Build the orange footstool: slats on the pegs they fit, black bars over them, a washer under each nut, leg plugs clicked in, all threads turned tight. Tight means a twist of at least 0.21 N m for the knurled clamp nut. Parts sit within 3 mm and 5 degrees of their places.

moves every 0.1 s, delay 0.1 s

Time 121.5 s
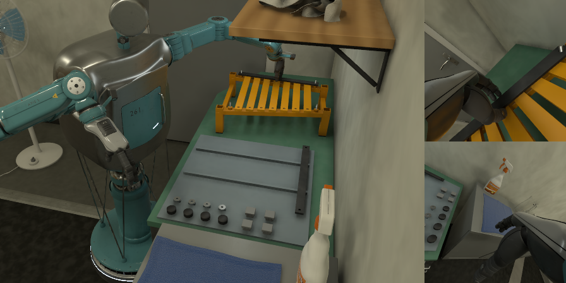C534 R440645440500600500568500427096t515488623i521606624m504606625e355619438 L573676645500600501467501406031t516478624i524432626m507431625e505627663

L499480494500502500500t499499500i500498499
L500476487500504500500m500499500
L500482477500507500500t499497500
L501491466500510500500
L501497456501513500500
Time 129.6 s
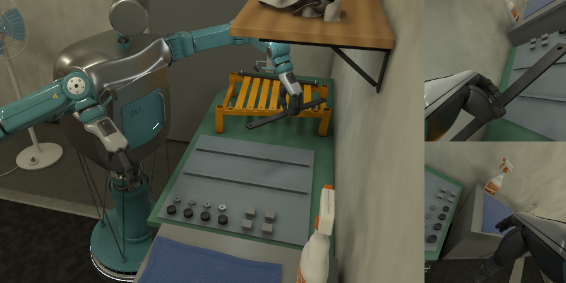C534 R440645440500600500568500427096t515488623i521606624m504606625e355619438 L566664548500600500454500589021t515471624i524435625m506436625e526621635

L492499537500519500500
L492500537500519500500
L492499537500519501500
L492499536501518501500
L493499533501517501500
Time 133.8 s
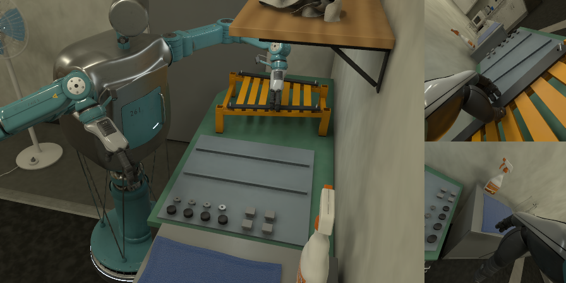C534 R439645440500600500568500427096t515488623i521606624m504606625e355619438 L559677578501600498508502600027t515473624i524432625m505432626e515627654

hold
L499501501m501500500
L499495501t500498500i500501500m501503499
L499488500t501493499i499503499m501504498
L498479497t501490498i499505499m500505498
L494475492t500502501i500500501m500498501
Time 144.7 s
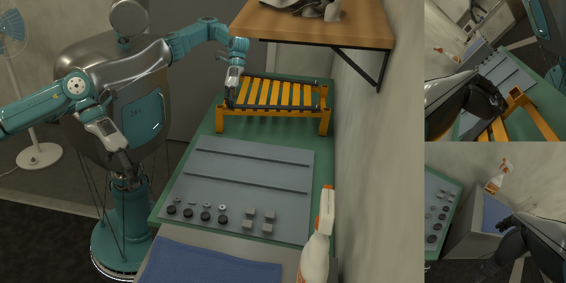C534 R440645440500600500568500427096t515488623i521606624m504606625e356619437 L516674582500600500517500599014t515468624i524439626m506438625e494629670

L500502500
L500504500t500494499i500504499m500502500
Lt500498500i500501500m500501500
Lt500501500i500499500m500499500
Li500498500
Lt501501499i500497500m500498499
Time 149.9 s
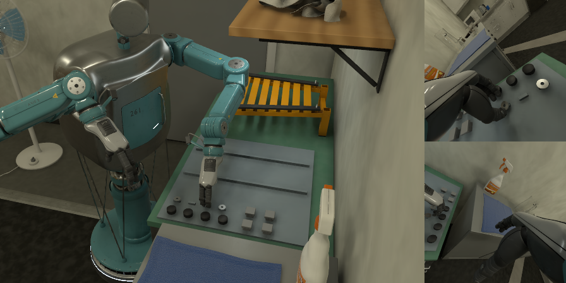C534 R439645440500600500568500427096t515488623i521606624m504606625e355619437 L493700469500600500509500600027t515474624i524432625m506433625e519635560

L499513500
L500510500
L500507500
L500504500
L500502500
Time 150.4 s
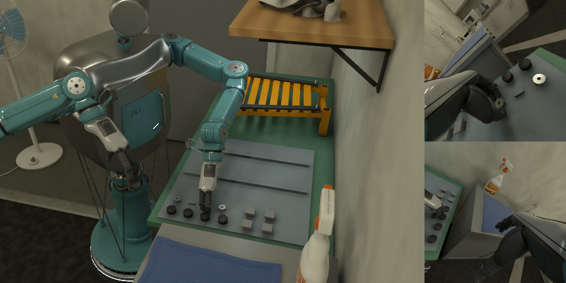C534 R440645440500600500568500427096t515488623i521606624m504606625e355619437 L493704469500600500509500600027t515474624i524432625m506433625e519638560

hold
Lt500498500i500502500m500503500
Lt500496500i500505500m500505500
Lm500505500
Lt500496500i500505500m500505500
Lt500497500i500505500m500505500
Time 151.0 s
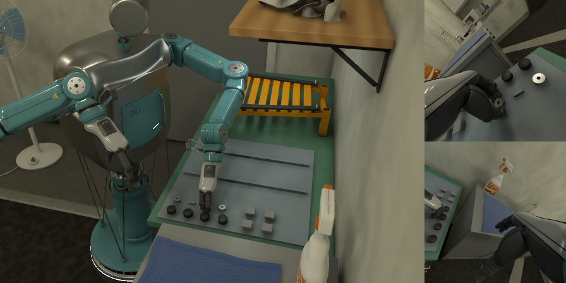C534 R440645440500600500568500427096t515488623i521606624m504606625e355619437 L493705469500600500509500600019t515471624i524436625m506437625e519639560

L500501500t500499500i500505500m500501500
Lt500501500i500505500
Lt500497499i500501499m500502499
Lt500492498i499501499m500505498
L500500500t500494499i500500499m500503499
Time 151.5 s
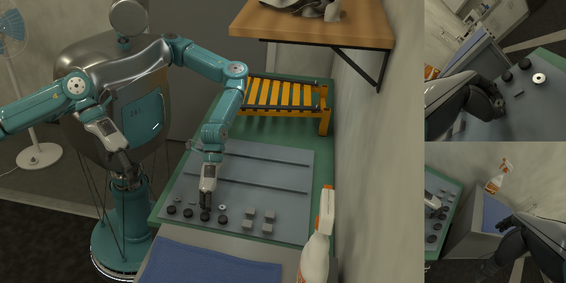C534 R439645440500600500568500427096t515488623i521606624m504606625e355619437 L493705469500600500509500600016t515471624i524441625m506439625e519639560

hold
hold
L500491500t501494499i499502500m500503499e501491499
L501481501
L504472505500498500500
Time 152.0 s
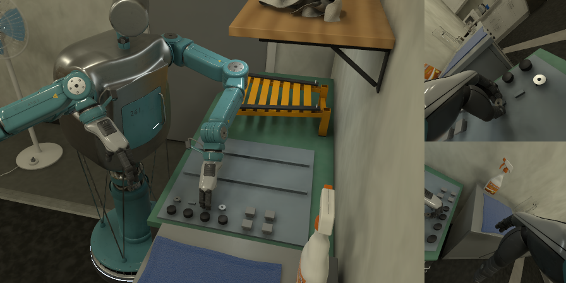C534 R440645440500600500568500427096t515488623i521606624m504606625e355619438 L493701469500600500509500600015t516469624i524439626m506439626e519635560

L508468511500497500500i500503499
L516473521501494500500
L523481531501492500500t500494498m500504498
L528486538500490500500t500493498e519486538
L531487541500489500500i499503499e518486543
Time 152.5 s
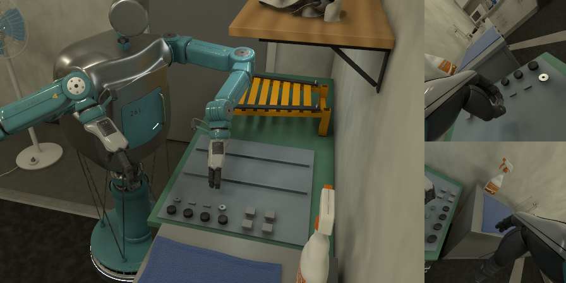C534 R440645440500600500568500427096t515488623i521606624m504606625e355619438 L503688482500600500497500600015t516469624i524440625m507440625e528627574

L532487542500489500500e515489545
L532488543501489500500e512491546
L532488543501489500500e508492545
L532488542501488500500e505492545
L532487542501488501500e502492546
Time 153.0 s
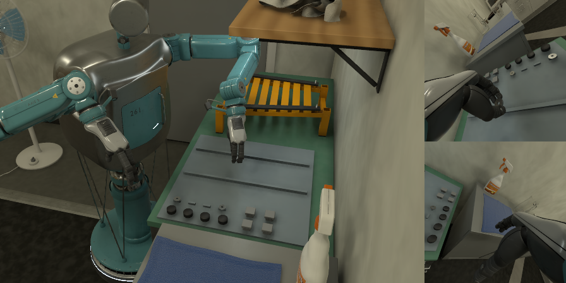C534 R440644440500600500568500427096t515488623i521606624m504606625e355619438 L520681505500600499475501597015t516469624i524440625m507439625e533622599

L532487543501489501500e499493545
L532487542500489500500
L532488542501489500500
L532487543501489500500
L532487543500488500500
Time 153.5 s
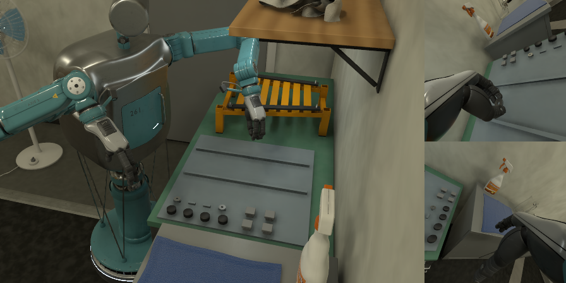C534 R440645440500600500568500427096t515488623i521606624m504606625e355619438 L537674529500600500456500590015t516469624i524440625m507439625e531620624

L532487542500488500500
L532487542501489500500e486496534
L532487542501489500500
L532488542501488500500
L532490543501488500500
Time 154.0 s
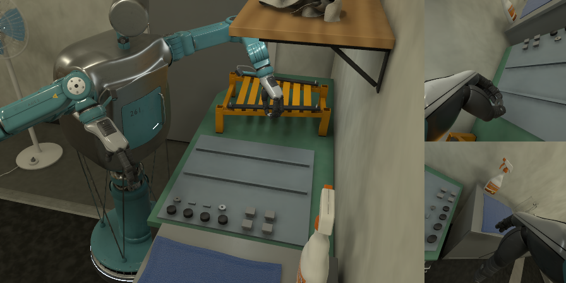C534 R439645440500600500568500427096t515488623i521606624m504606625e355619438 L555667552500600500437500578015t516469624i524440625m507439625e523620642

L533492543500488500500
L533496543500489500500
L533498544501489499500
L533499544501488499500
L533500544500488500500
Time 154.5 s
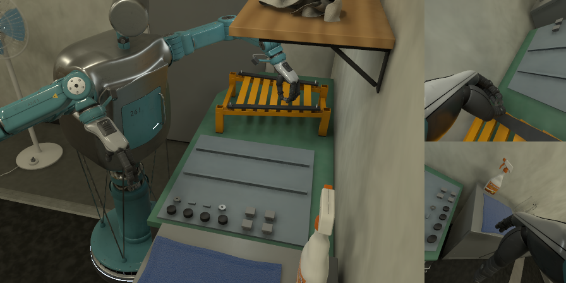C534 R440645440500600500568500427096t515488623i521606624m504606625e355619438 L571665573500600500424500564015t516469624i524440625m507439625e517623651

L533500543500488500500
L533499543500488500500
L533499544500488500500
L533499544501488499500
L533499544501488499500
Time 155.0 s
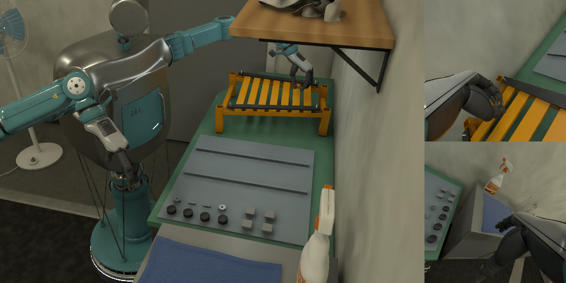C534 R439645440500600500568500427096t515488623i521606624m504606625e355619438 L590665599500600500410500544015t516469624i524440625m507439625e513624656

L533499543500488500500e503497498
L532499542500488500500e505495495
L532499541501489499500e507495492
L528500538501490499500
L524500532501491499500
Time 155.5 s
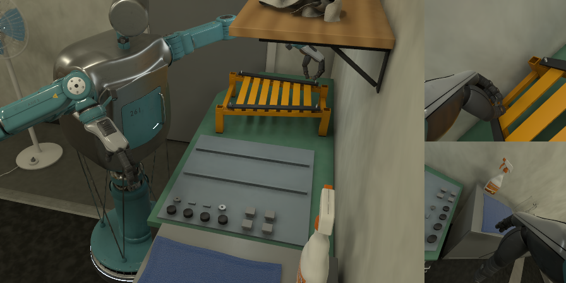C534 R440645440500600500568500427096t515488623i521606624m504606625e355619438 L607664622500600500403500524015t516469624i524440625m507439625e516622652

L519501524500493499500
L514504517500495500500
L508507509
L503507504
L501506501501500499500
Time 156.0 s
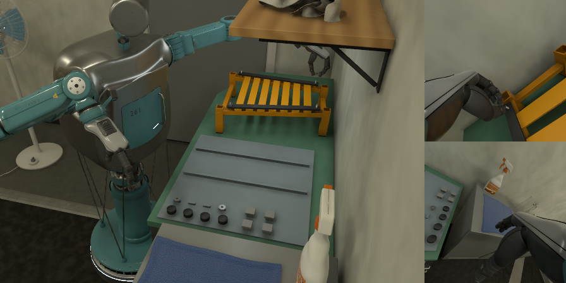C534 R440645440500600500568500427096t515488623i521606624m504606625e355619438 L613666630499600500401499517015t516469624i524440625m507439625e519622648

hold
L500502499
hold
L500501500
hold
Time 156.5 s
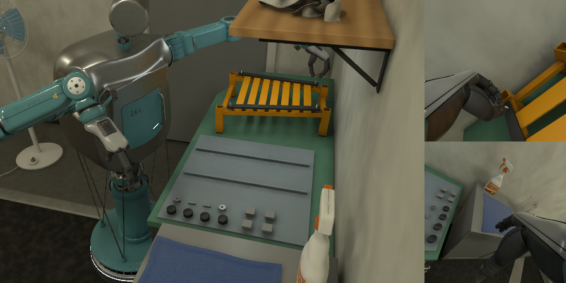C534 R440645440500600500568500427096t515488623i521606624m504606625e355619437 L613668630500600500401500517015t516469624i524440625m507439625e519623648

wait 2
L500503500
L500507500
L499509500
L499509500
L500508501
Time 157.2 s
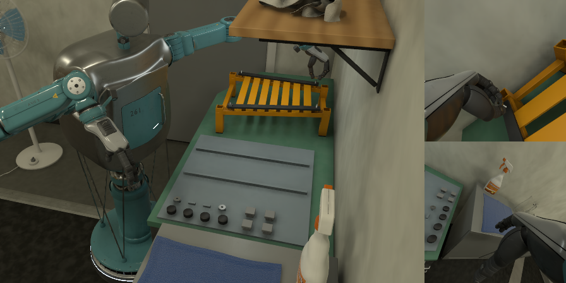C534 R440645440500600500568500427096t515488623i521606624m504606625e355619437 L613671630500600500401500517015t516469624i524440625m507439625e519624649

L500507501
L500505500
L501503500
L501502500
L501502500
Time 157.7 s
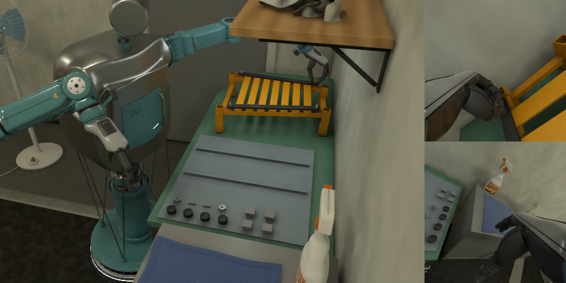C534 R439645440500600500568500427096t515488623i521606624m504606625e355619437 L613674630500600500401500517015t516469624i524440625m507439625e519624649

L500502500
hold
hold
hold
L500502500
L500504500t500494498i500502499m500503499
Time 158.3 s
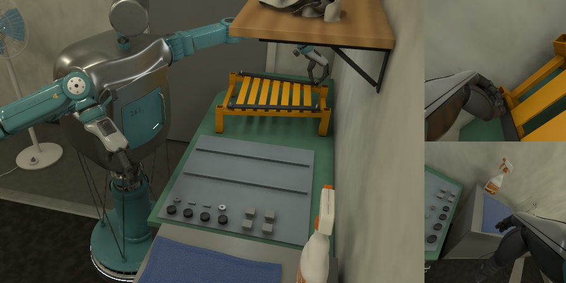C534 R440645440500600500568500427096t515488623i521606624m504606625e355619437 L613674630500600500401500517015t516469624i524440625m507440625e519625649

Lt500498500i500501500m500501500
Lt500501500i500499500m500499500
Lt500502500i500499500m500499500
Lt500503500i500498500m500498500
Lt500503500i500497500m500497500
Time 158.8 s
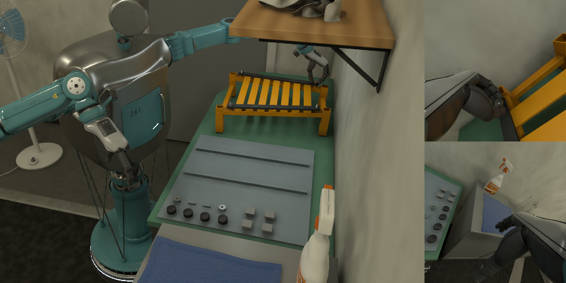C534 R439645440500600500568500427096t515488623i521606624m504606625e355619437 L613675630500600500401500517017t515470624i524439625m507438625e519625649

Lt500506500i500493500m500493500
Lt500507501m500492500
Lt500508501
Lt500507501m500498500
Lm500501500
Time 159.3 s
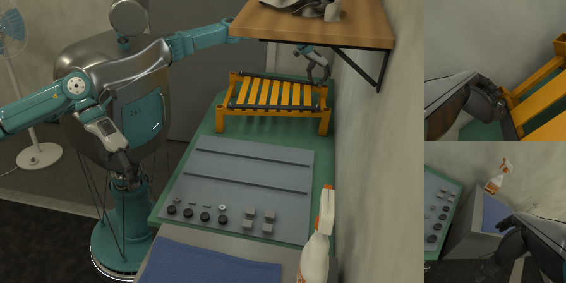C534 R439645440500600500568500427096t515488623i521606624m504606625e355619437 L613675630500600500401500517029t515475624i524432625m507430625e519625648

Lt500505500
L499500500t499500500m500502500
L499495500t500496500i500502500
L499488500t500490499i499504499m500503499
L496482494500501500500
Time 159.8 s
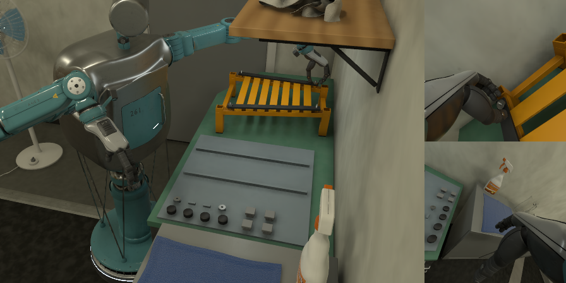C534 R440645440500600500568500427096t515488623i521606624m504606625e355619437 L613673630500600500401500517028t515475624i524433625m507432625e519624649

L491481487500503500500t500501500i500499500m499500500
L485487477500506500500t500504501m500499501
L480494469500508500500
L475498462500510500500
L471499456499512500500
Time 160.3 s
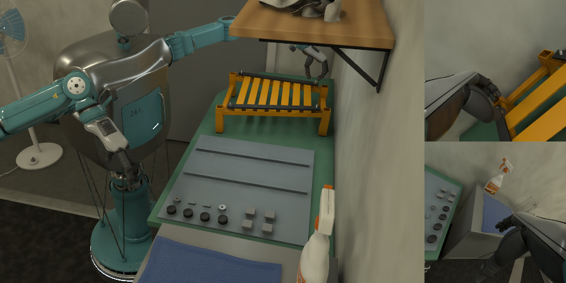C534 R440645440500600500568500427096t515488623i521606624m504606625e355619437 L606667619501600501403500526026t515474624i524433625m507432625e515624653

L470499454499512501500
L469499454500512501500
L469499454500512501500e502496500
L470499454500512501500
L470499454499513501500
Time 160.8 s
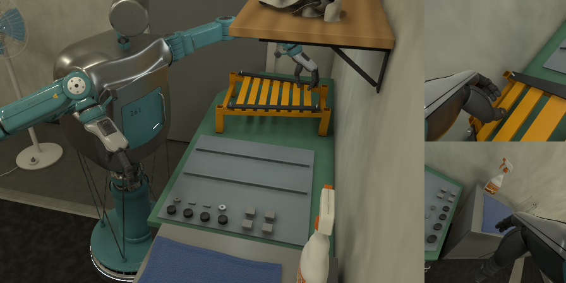C534 R440645440500600500568500427096t515488623i521606624m504606625e355619437 L590666594500600500412500547027t515474625i524433625m507432626e515623654

L470500454499513501500
L470499454500512500500
L469499454500512500500
L469500454500512500500e511494485
L470501454499512501500e512493482
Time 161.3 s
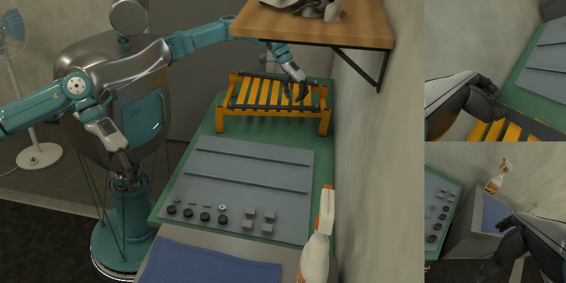C534 R439645440500600500568500427096t515488623i521606624m504606625e355619438 L573666569500600500425500566027t515474625i524433625m507432626e519622647

L470504454499512501500e513494479
L470508455500512500500
L471510455500512500500
L471511455500512500500
L470511455499512500500
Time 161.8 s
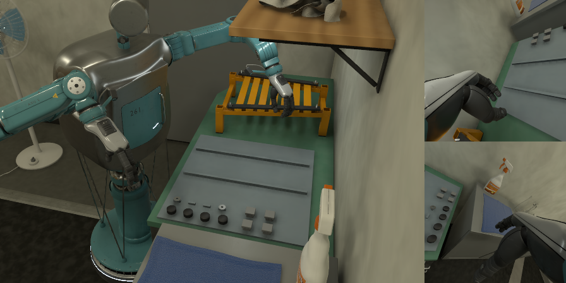C534 R439645440500600500568500427096t515488623i521606624m504606625e355619438 L559669547500600500439500580027t515474625i524433625m507432626e526620637

L470511455499512500500e512498466
L470511455500512500500e511498463
L471511455500512500500e509499461
L471511455499512501500
L470511456499511500500
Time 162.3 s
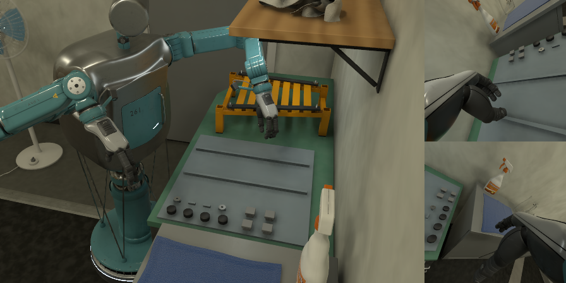C534 R440644440500600500568500427096t515488623i521606624m504606625e355619438 L541675520500600500461500592027t515474625i524433625m507432626e533620613

L470512455500511500500
L471511455500512500500
L470511455500512500500e497505456
L470511455499512500500e494504456
L470511455499512500500e490507454
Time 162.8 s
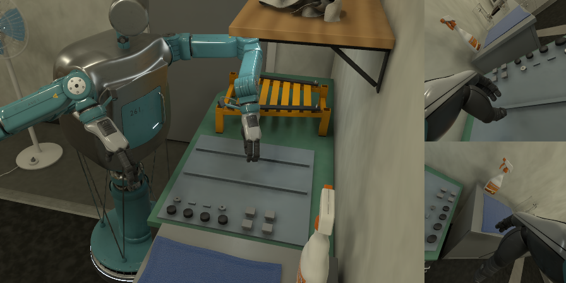C534 R439645440500600500568500427096t515488623i521606624m504606625e356619437 L525681496500600501482499598027t515474625i524433625m507432626e532623588

L471510456499512500500e487509455
L471510457499511500500e484510456
L473511459499511500500
L477514464500509500500
L481518472500507500500
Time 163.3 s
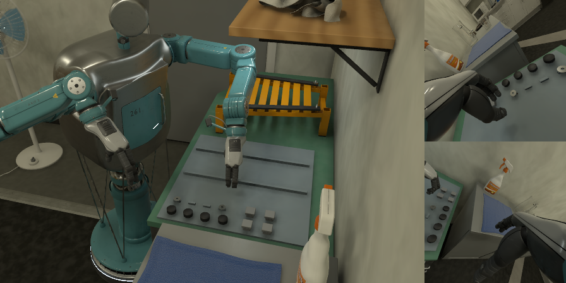C534 R440645440500600500568500427096t515488623i521606624m504606625e356619437 L510687472500600500503500600027t515474625i524433625m507432626e523629565

L488520483499505499500
L495521492
L499517497
L500511499
hold
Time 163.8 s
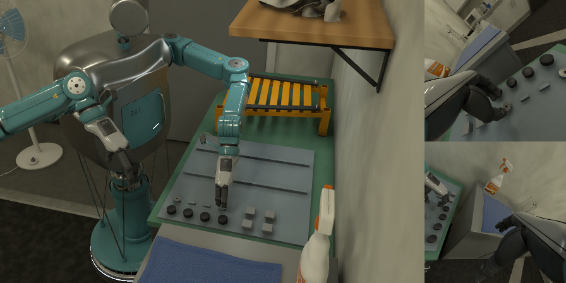C534 R440645440500600500568500427096t515488623i521606624m504606625e356619437 L505697466500600500509500600027t515474625i524433625m507432626e519636560

hold
L500500501
hold
hold
L501501500
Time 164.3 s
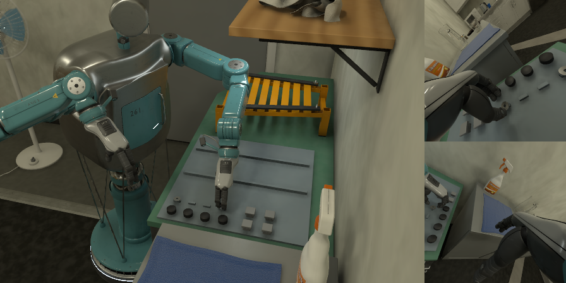C534 R440645440500600500568500427096t515488623i521606624m504606625e355619437 L505698466500600500509500600027t515474625i524433625m507432626e519636560

L501502500
L500502500
hold
L500501500
hold
hold
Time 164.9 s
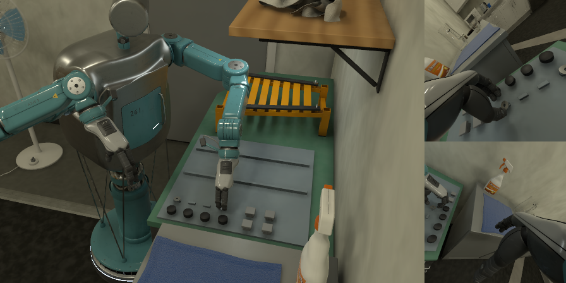C534 R440645440500600500568500427096t515488623i521606624m504606625e355619437 L506699466500600500509500600027t515474625i524433625m507432626e519636560

hold
L499506500
L499511500
L500513500
L500510500e498503498
L500507500e499501499
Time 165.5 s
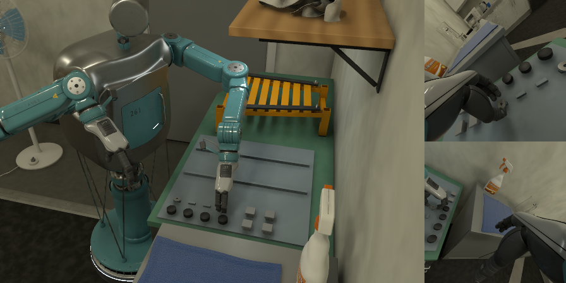C534 R440645440500600500568500427096t515488623i521606624m504606625e355619438 L506703466500600500509500600027t515474625i524433625m507432626e518639559

L500504500e499501499
hold
hold
hold
Lt500494500i500504500m500506500
hold
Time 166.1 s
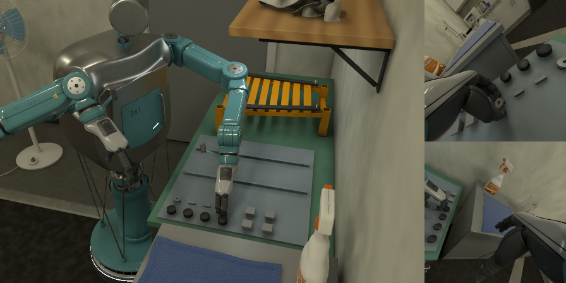C534 R440645440500600500568500427096t515488623i521606624m504606625e355619438 L506705466500600500509500600027t515474625i524433625m507433626e518639559

L500501500t500494500i500504500m500506500
Lt500495500i500504500m500506500
Lt500500499i500504500m500501499
Lt500500499i500504500
Lt500495499i499500500m500503499
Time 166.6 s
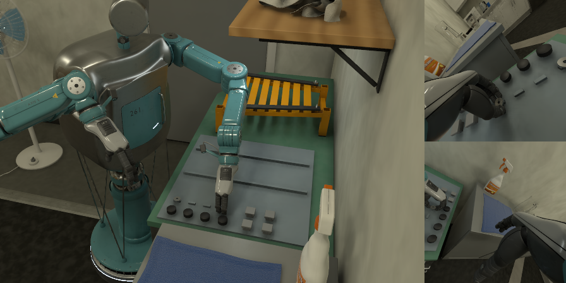C534 R439645440500600500568500427096t515488623i521606624m504606625e355619438 L506705466500600500509500600017t515470625i524438625m507438626e518639559

Lt501490498i499501499m499505499
Lt500492499i500500499
Li500501499
Li500502499
Lt500493498
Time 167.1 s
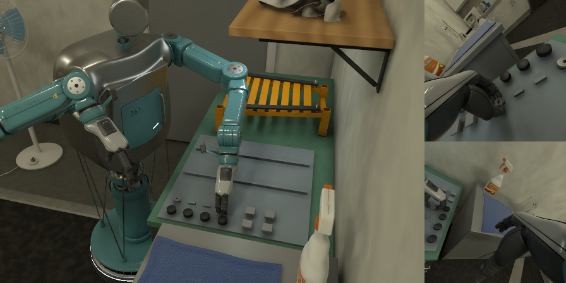C534 R440645440500600500568500427096t515488623i521606624m504606625e355619438 L505705466500600500509500600015t515468625i524437625m506440626e518639559

Li499503500
L500495500
L500486500
L502476502
L507468508500499500500
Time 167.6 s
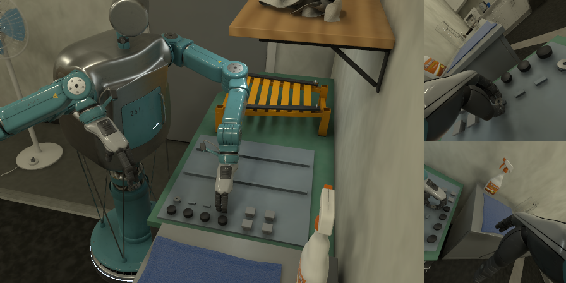C534 R440645440500600500568500427096t515488623i521606624m504606625e355619438 L506701466500600500509500600014t515468624i524437626m506440626e519636560

L515470517500497501500t500493498
L523478526500495501500i500504498e518483527
L530485533500493500500t500492498m500505498e519485534
L534488538501493500500e518488538
L536488541501493500500e517491543
